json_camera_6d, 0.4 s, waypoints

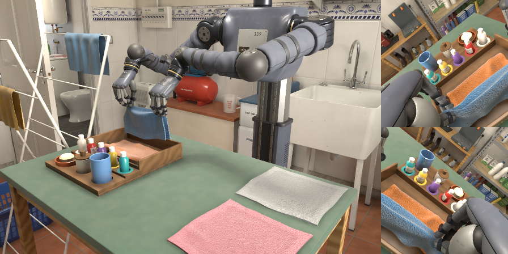R -247 -92 1311, 13 95 30, -55 31 -77, 0, tips 16 34 123, 21 47 125, 4 49 123, -12 47 121, -28 49 109. L -116 -57 1205, -3 91 42, 74 -26 62, 3, tips 17 -33 124, 21 -50 126, 8 -52 126, -13 -47 122, -28 -49 110. Base. Camera 507, -1 -95 -32
{"right": {"position": [-0.247, -0.092, 1.311], "rotation": [0.825, 0.066, -0.561, -0.551, 0.315, -0.773], "gripper": 0.000, "thumb": [0.016, 0.034, 0.123], "index": [0.021, 0.047, 0.125], "middle": [0.004, 0.049, 0.123], "ring": [-0.012, 0.047, 0.121], "little": [-0.028, 0.049, 0.109]}, "left": {"position": [-0.116, -0.057, 1.205], "rotation": [-0.675, -0.332, 0.660, 0.738, -0.264, 0.622], "gripper": 0.003, "thumb": [0.017, -0.033, 0.124], "index": [0.021, -0.050, 0.126], "middle": [0.008, -0.052, 0.126], "ring": [-0.013, -0.047, 0.122], "little": [-0.028, -0.049, 0.110]}, "base": [0.000, 0.000, 0.000]}

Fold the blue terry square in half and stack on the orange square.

{"right": {"position": [-0.247, -0.092, 1.311], "rotation": [0.826, 0.066, -0.560, -0.550, 0.314, -0.774], "gripper": 0.000, "thumb": [0.019, 0.067, 0.107], "index": [0.018, 0.027, 0.114], "middle": [0.004, 0.044, 0.120], "ring": [-0.012, 0.047, 0.121], "little": [-0.027, 0.048, 0.109]}, "left": {"position": [-0.116, -0.057, 1.205], "rotation": [-0.674, -0.331, 0.660, 0.738, -0.264, 0.621], "gripper": 0.000, "thumb": [0.020, -0.072, 0.105], "index": [0.019, -0.026, 0.114], "middle": [0.005, -0.038, 0.119], "ring": [-0.013, -0.048, 0.122], "little": [-0.028, -0.049, 0.110]}, "base": [0.000, 0.000, 0.000]}
